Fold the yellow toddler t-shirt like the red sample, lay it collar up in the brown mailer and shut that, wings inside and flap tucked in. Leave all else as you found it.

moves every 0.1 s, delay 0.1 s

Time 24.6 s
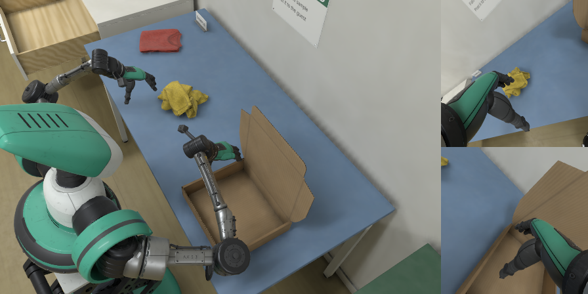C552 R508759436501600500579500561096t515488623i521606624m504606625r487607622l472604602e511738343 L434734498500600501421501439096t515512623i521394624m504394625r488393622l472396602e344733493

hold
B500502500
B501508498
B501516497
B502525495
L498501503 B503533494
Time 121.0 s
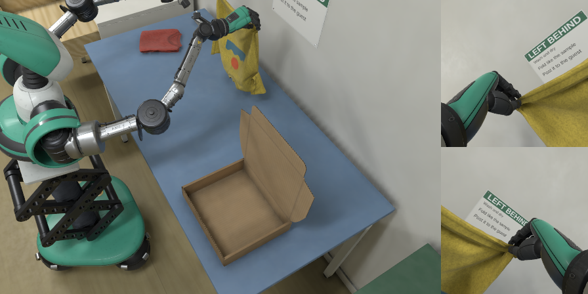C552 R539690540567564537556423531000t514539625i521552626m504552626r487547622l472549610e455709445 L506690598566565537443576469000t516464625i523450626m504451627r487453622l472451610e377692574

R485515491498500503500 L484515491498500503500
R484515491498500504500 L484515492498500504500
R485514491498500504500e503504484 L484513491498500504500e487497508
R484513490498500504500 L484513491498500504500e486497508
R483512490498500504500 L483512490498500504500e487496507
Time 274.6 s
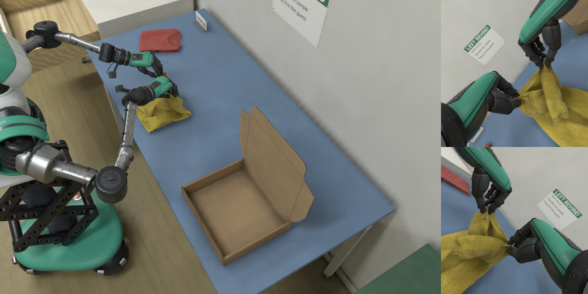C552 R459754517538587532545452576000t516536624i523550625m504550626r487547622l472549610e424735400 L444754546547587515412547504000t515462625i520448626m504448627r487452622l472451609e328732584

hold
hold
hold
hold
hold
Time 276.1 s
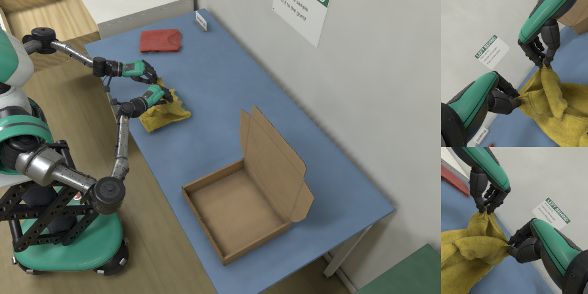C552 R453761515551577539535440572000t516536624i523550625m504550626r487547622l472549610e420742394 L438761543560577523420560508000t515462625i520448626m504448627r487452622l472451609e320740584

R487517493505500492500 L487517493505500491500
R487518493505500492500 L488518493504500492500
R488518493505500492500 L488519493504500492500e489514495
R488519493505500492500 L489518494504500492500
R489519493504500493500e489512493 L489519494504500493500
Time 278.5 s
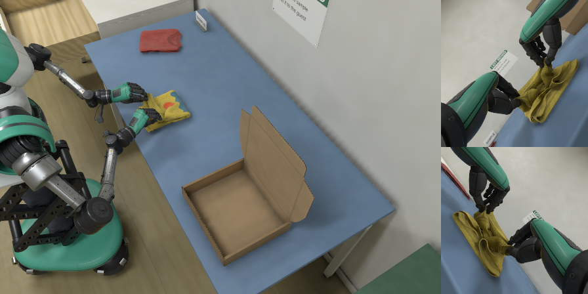C552 R442780508568554549517423561000t516536624i523550625m504550626r487547622l472549610e406758385 L426780537578554532439577518000t515462625i520448626m504448627r487453622l472451609e308757578

R498505494 L497505497500501499500
R498506495501500499500 L497506497500501499500
R498507496 L497507498
R498507498500500499500 L497506499
R499505499 L499505500
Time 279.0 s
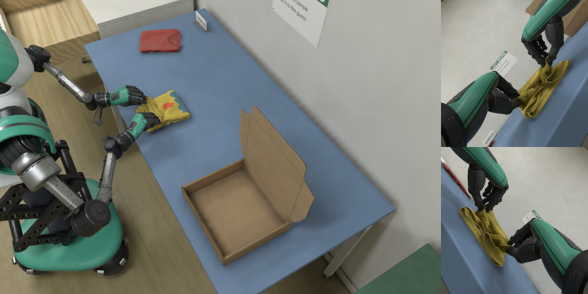C552 R441783506569553549516422561000t516536624i523550625m504550626r487547622l472549610e404759384 L425783535579553532440578519000t515462625i520448626m504448627r487453622l472451609e307759577

R499504500 L499504500
hold
hold
hold
R500498500i497489496 L500499500
R500497500t500512496i498495498m501499498r500505500l499504500 L500497500t501487495i501507497m500502497r500496500l499496501
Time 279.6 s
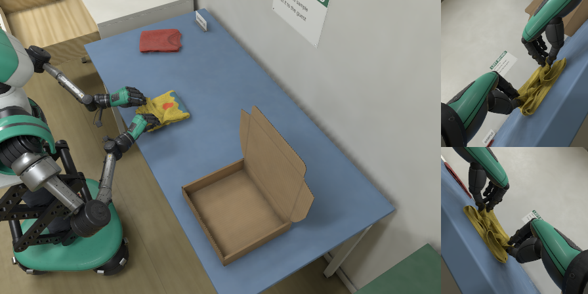C552 R441784506570553549516422561000t516536624i523550625m504550626r487547622l472549610e404759384 L425784535579553532440578519000t515462625i520448626m504448627r487453622l472451609e307759577

R500496500t499500499i499508501m500510500r500513500l498515501 L500496500t500502498i501494499m500491499r500490500l498489501
R500496499t499490500i499517500m500516500r499523502l500518500 L500496501t499512500i501486500m500487499r499481500l500479501
R500496499t499487500i499517500m500513499r500516500l501517500 L500496500t499515500i500484499m500488499r500486500
R500496500i499515499m500512499r501508499 L500496500t499514501i500487500m500489500r501492499
R500496501t500495500i499507500m500506500r501504498l501506499 L500496499t500506501i500494500m500494500r501493500l501495499
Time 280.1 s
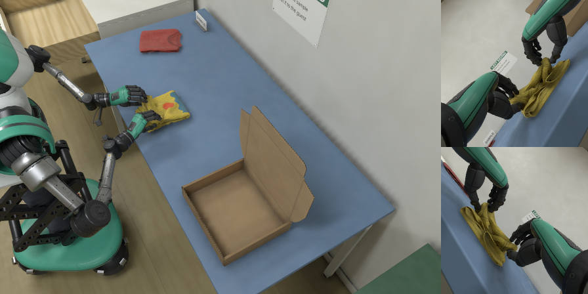C552 R441782506570553549516422561026t515525624i521567626m504566625r487567622l472569610e404759383 L425783535579553532440578519027t515474624i521432625m504434625r487435622l472430610e307759577

R500497500i500502500 L500496500t500501500i500499500
R500498500 Lr500496500
hold
hold
hold
R494495497499500503500t500495500i500506500m500505500r500506500l500506500 L495497497499500503500t500506500i500495500m500495500r500494500l500495500e500495503
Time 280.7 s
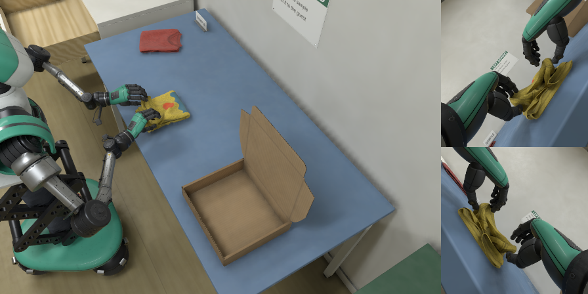C552 R441782506570553549516422561030t515524624i521569626m504570625r488570621l472572609e405759383 L425782535579553532440578519030t515475624i521431625m504431626r488430621l473428609e306758578

R490491495497500506500t500489500i500511500m500511500r500511500l501508500 L490493494497499506500t500511500i500489500m500489500r500489500l500491500e499492505
R491487494495500509500t500486500i500514500m500514500r500513500l500514500 L490488494495499509500t500515500i500486500m500486500r500487500l500489500
R494486496494500512500r500510500 L494487496494500511500t500511500r500490500
R497485498492500514500r500505500 L498485499493500513500
R499485500491500515500e515479502 L499485500492500515500l500497500
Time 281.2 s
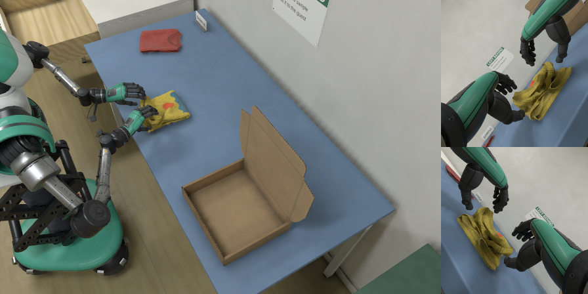C552 R437777504561565545527430566058t515511624i521583626m504584625r488584621l472586609e407752381 L421778533571565528430570513058t515490624i521417625m504417626r488416622l473417609e307753581

R501485500491500515500 L500486500491500516500l500497500
R501487501491500516500 L501487500491500516500
R503488502491499516500 L503488501491501516500
R505488503491499516500 L505487503491501516500
R509488505491500515500 L508488505492500516500
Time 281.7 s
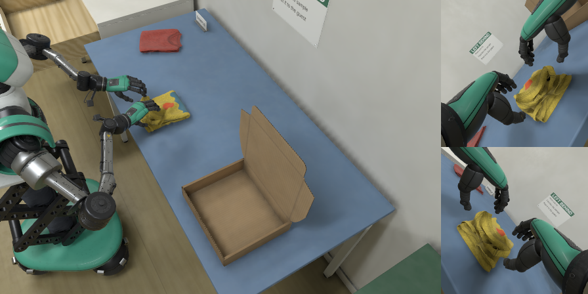C552 R437772504543583535542448574060t515509624i521584626m504584625r488585621l472587609e413745383 L421772533552583518415552504060t515491624i521416625m504416626r488415622l473413609e311746584

R510488506491500515500 L510489505492500515500
R511490506491500516500 L511491506491500515500e519483502
R511493506491500516500 L511492506491500515500
R510496506492500516500 L510495506491500516500
R509497505492500515500 L509497504491500516500
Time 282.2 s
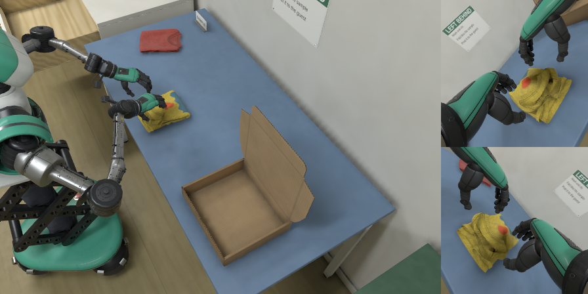C552 R441767506518596521553473581060t515509624i521584626m504584625r488585621l472587609e420738391 L425768536528596505404528498060t515491624i521416625m504416626r488415622l473413609e321738585

R507498505491500515500 L508499504491500515500
R506499504491500515500e509492520 L507499504492500515500
R506500504492500514500 L505499504492500514500
R505500503493500512500 L505499503493500512500
R503499502495500509500 L503500502495500509500
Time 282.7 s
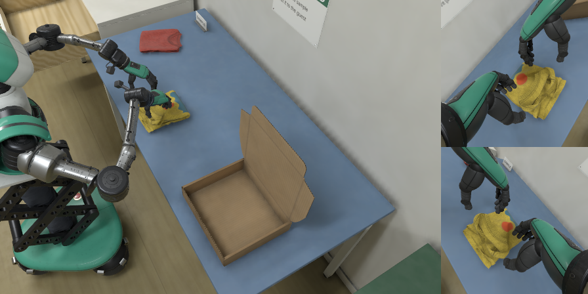C552 R444767507492599506556499583060t515509624i521584626m504584625r488585621l472587609e425735401 L428767537501599490400501496060t515491624i521416625m504416626r488415622l473413609e330735583

R502499501497500506500 L502499501497500506500
L501499500498500503500
hold
R500499500500500500500
hold
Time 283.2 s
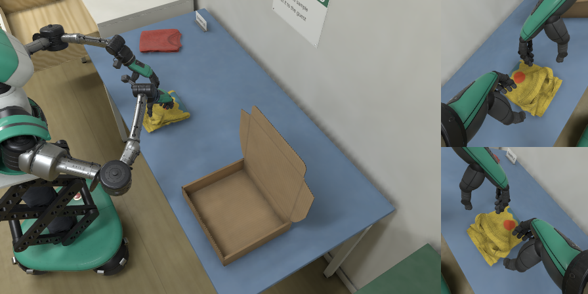C552 R445767508482598502556509583060t515509624i521584626m504584625r488585621l472587609e426734405 L429767538491598484401491497060t515491624i521416625m504416626r488415622l473413609e334734581

hold
R502502501499500501500 L502501501500500501500
R504504503498500502500 L505504503499500502500
R506507506497500503500 L508507505499500503500
R508509508497500504500 L509509506498500505500
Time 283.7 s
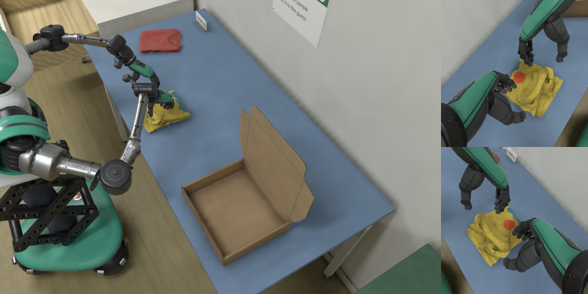C552 R445767508480598500556511582060t515509624i521584626m504584625r488585621l472587609e426735407 L430768538490598484401489497060t515491624i521416625m504416626r488415622l473413609e334734581

R508512508496500505500 L510511506498500506500
R508513507496500505500 L509513505498501506500
R506515505496500505500 L507515504498501505500
R504516503497500504500 L504516503498500505500
R502517502498500503500 L503517501498500504500e505502496
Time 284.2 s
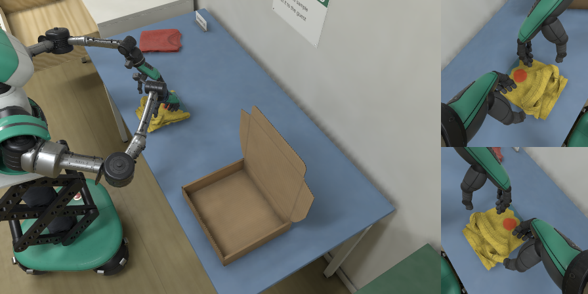C552 R449774512471595493554522581060t515509624i521584626m504584625r488585621l472587609e427736416 L434775541480596480402479498060t515491624i521416625m504416626r488415622l473413609e341736577

R501516501499500502500 L501517500
R496512498499500501500 L496512498499500501500
R491508495499500501500 L491507495
R487503492 L487502493500500501500
R485500491 L485501492
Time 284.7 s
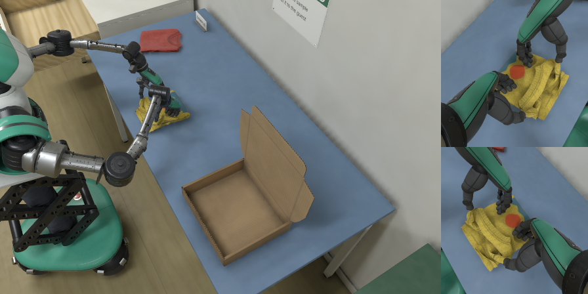C552 R447781511468594491553526581060t515509624i521584626m504584625r488585621l472587609e426739414 L432781540476595478403475499060t515491624i521416625m504416626r488415622l473413609e339738577

R485498491 L485499491
R485496492 L485497492
R487495493 L487494493
R489494494e500495492 L489494494
R492494495 L492494496
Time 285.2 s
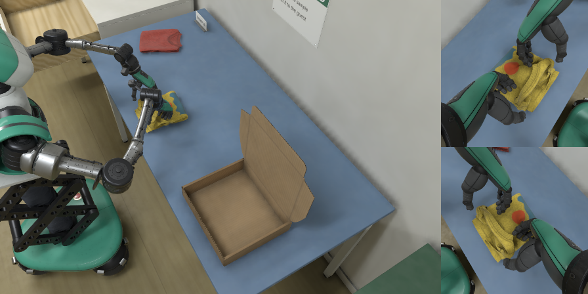C552 R441780507468594491553525581060t515509624i521584626m504584625r488585621l472587609e425739410 L426780536476595478403475499060t515491624i521416625m504416626r488415622l473413609e336738579

R495495497 L494496497
hold
R499499500 L499499499
hold
hold
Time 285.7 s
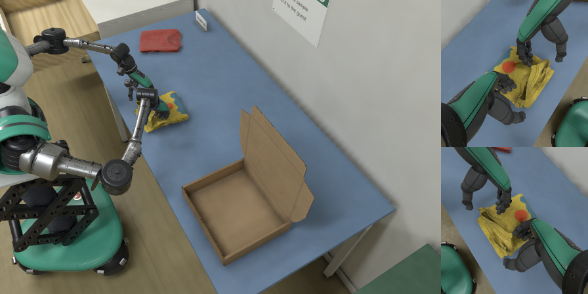C552 R438778506468594491553526581060t515509624i521584626m504584625r488585621l472587609e425738408 L423779535476594478403475499060t515491624i521416625m504416626r488415622l473413609e334737580

L500499500
hold
hold
hold
hold
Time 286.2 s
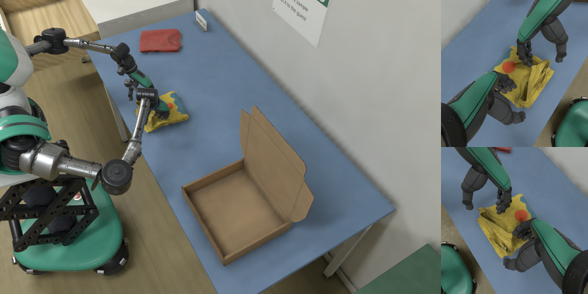C552 R438778506468594491553526581060t515509624i521584626m504584625r488585621l472587609e425738408 L423778535476594478403475499060t515491624i521416625m504416626r488415622l473413609e334737580

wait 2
R498499499 L498500498
R496499498 L495500497
R493499496 L491500495
R491500496 L489500494499499500500
R489500495 L488500493
R488500494 L487500493
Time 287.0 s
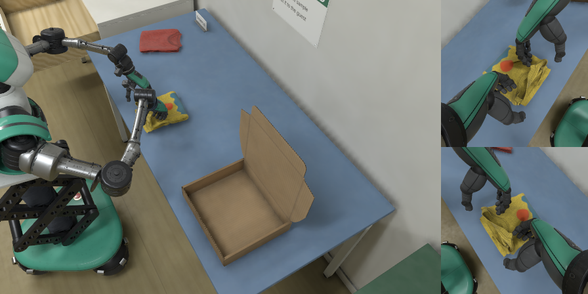C552 R436778505468594491553526581060t515509624i521584626m504584625r488585621l472587609e425738406 L420779533476594478403475498060t515491624i521416625m504416626r488415622l473413609e332738581

R488500493 L487500492
R488501492 L487501492
R487503493 L487501493
R487504493 L487502493
R487504493 L488503493
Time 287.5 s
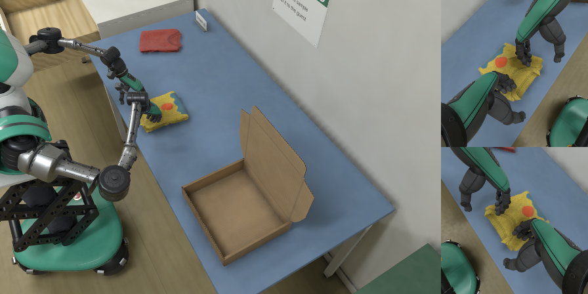C552 R430778502468594491553525581060t515509624i521584626m504584625r488585621l472587609e424738402 L414779529476594477403475498060t515491624i521416625m504416626r488415622l473413609e328738582

R487504493 L489505494
R488506493 L489506494
R489507493 L490507494e494499503
R490507495 L492508495
R492507496 L493507496
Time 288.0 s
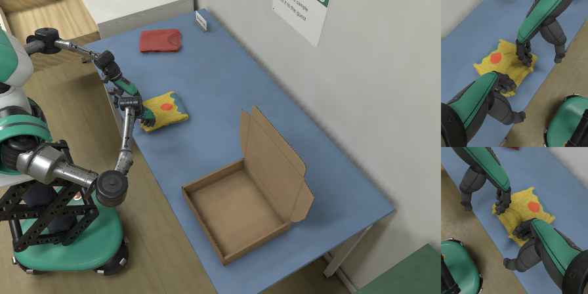C552 R423782498468594491553526581060t515509624i521584626m504584625r488585621l472587609e422740398 L408782526476594477403475498060t515491624i521416625m504416626r488415622l473413609e324739584

R495506497 L495506497
R496505497 L497505498
hold
R499501500
hold
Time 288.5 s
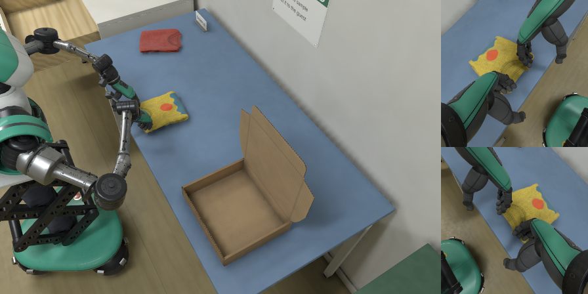C552 R421784497468594491553526581060t515509624i521584626m504584625r488585621l472587609e422740397 L406785525476594477403475498060t515491624i521416625m504416626r488415622l473413609e323740584

hold
R500492500t500505500i500498500m500497500r500497500l500497500 L499492500t500496500i500503500m500503500r500503500l500503500
R501483500501500500500t500507500i500495500m500495500r500495500l500495500 L501483501t500494500i500505500m500505500r500505500l500505500
R508476504502500497500m500495500r500495500l500495500e504489501 L508476504502500497500i500505500m500505500r500505500l500505500
R517476508504500495500t500504500i500495500m500495500r500495500l500495500 L517476508503500494500t500495500i500505500m500505500r500505500l500505500
R527480514504500494500i500498500m500499500r500494500l500495500 L527480513504500493500t500498500i500501500m500501500r500506500l500505500
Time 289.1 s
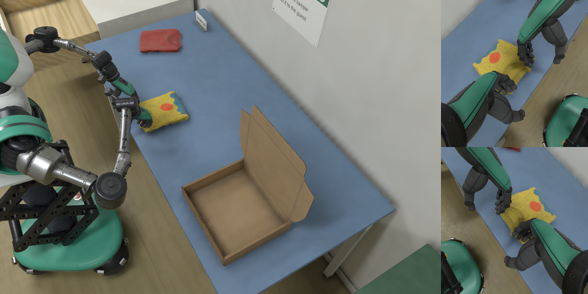C552 R423777498470595493554523581049t515516624i521580626m504580625r488580621l472582609e423737397 L408778526478595479403477498050t515486624i521421625m504421626r488420622l473419609e325737584

R534486518504500494500t501514498i500493499m500496499l500495500 L533486517504501493500t501487498i500507499m500504499r500506500l500506500
R537492521504500493500t500502500i500498500m500499500r500499500l500499500 L538491520504500493500t501500500i500501500m500501500r500501500l499500500
R537497521505501492500t501512498i500492499m500495499l500501500 L538496520504500492500t501489498i500507499m500505499l500498500
R537499521506501491500t499493501i500502500m500500501 L538499520504500491500t499505501i500498501m500500501
R538500521506500491500i500502500 L538500520504500490500m500499500r500499500e512499495
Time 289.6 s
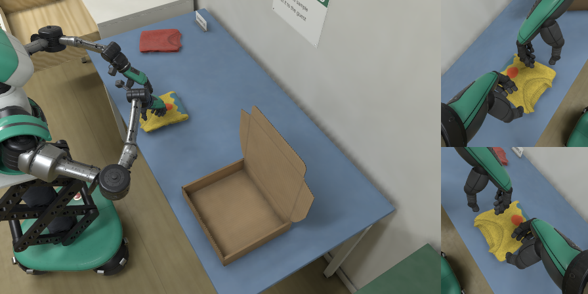C552 R441773507482598500556510582034t516525623i521573625m504575625r488576621l472578609e425737405 L426773535490598485401490497036t516477623i521427625m504425625r488424622l472421609e333736581

R537501521507500492500t499492501m500502500 L539501520504499490500t499506501m500498500
R536502520507501492500e502500514 L538502520504499490500i500499500
R532507518505501494500 L533507518503499493500
R526510515 L528510515501500496500
R518513511501500498500 L520513510500500498500
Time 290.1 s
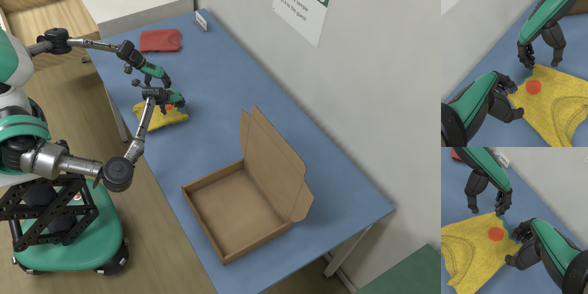C552 R458773517493599509556497582044t515518624i521576625m504577625r488576621l472579609e426737411 L444774544503599491400503496044t515482624i521424626m504424625r488423622l473421609e339736578

R512511506 L513511507
R506507503 L506507503
hold
hold
hold
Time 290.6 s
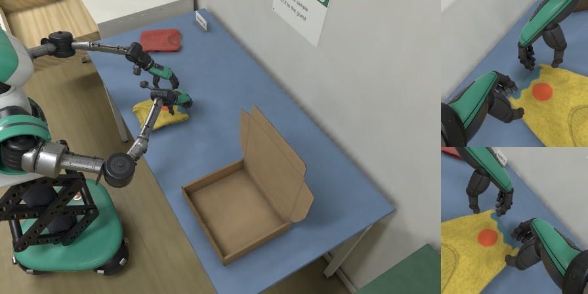C552 R464778520494599509556495583044t515517624i521576625m504577625r488576621l472579609e426739416 L450778547505599490400505497044t515482624i521424626m504424625r488423622l473421609e342738575

hold
R499503499 L500503500
R499506499 L501506500
R499509499 L502510500
R499510499 L502511501
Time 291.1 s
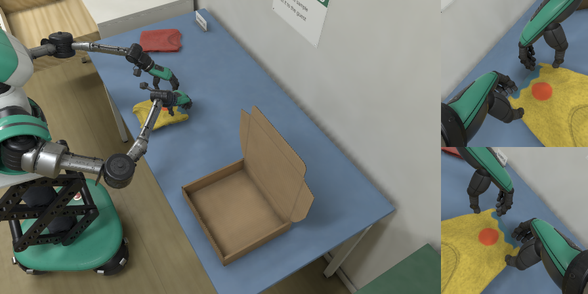C552 R464780520495599510556495582044t515517624i521576625m504577625r488576621l472579609e425740415 L451780547505599491400505496044t515482624i521424626m504424625r488423622l473421609e342739575

R498512499 L502513501501500500500
R498512499 L502512500
R499510499 L501510499
R500507500 L501507500
R500504500
